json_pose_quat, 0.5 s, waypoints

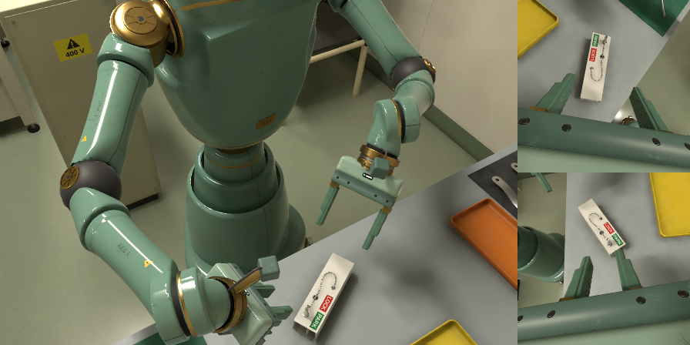R 580 -300 983, 1 67 -74, 100 0 1, 34. L 538 -113 968, 22 -63 -75, -93 -36 3, 80. Camera 827 -512 1645, -54 39 -75, 59 81 0
{"right": {"position": [0.580, -0.300, 0.983], "rotation": [0.249, -0.657, -0.663, -0.257], "gripper": 0.034}, "left": {"position": [0.538, -0.113, 0.968], "rotation": [0.213, 0.773, -0.524, 0.285], "gripper": 0.080}}

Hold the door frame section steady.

{"right": {"position": [0.601, -0.271, 0.933], "rotation": [0.280, -0.563, -0.749, -0.210]}, "left": {"position": [0.564, -0.156, 0.914], "rotation": [0.177, 0.795, -0.526, 0.246]}}
